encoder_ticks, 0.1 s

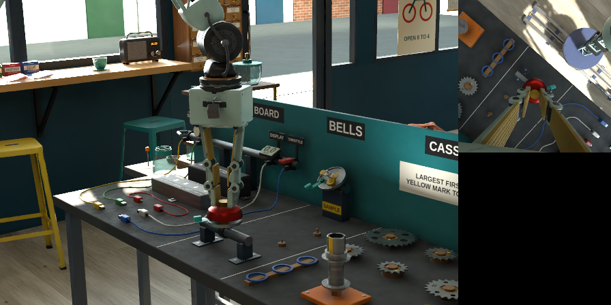R joints 23 30 119 0 31 -56, 619 -250 131, 0 0 -100, -54 84 0, 25. Torso joints 159. Camera -331 -1554 616, 58 78 -23, 80 -60 -3
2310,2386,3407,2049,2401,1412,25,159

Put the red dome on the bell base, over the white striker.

2311,2386,3410,2051,2397,1643,17,159
